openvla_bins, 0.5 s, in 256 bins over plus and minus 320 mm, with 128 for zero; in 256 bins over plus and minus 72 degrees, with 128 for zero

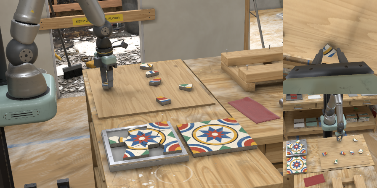R -139 -48 1928, 5 92 38, 51 30 -81, 46. Base. Camera 723, -5 -92 -38

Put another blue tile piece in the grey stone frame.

134 135 86 130 162 142 79 128 128 128
